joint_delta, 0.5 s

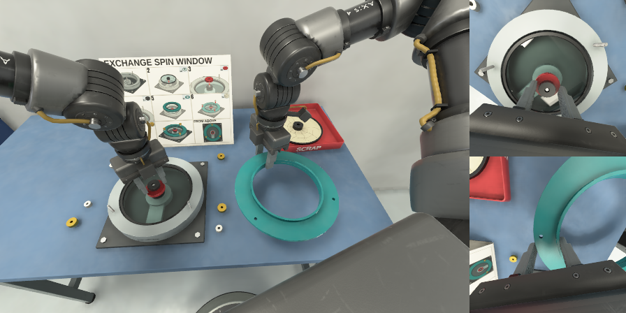R joints 122 36 -120 127 -66 14 -95, 432 -250 111, 0 1 -100, -100 -5 0, 44. L joints 122 0 -130 105 -44 22 -152, 487 54 80, 0 0 -100, 27 -96 0, 42. Torso joints 653. Base. Camera 123 -31 527, 62 -26 -74, -39 -92 0

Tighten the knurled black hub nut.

R489430530489511520795490 L512504505503497511500500
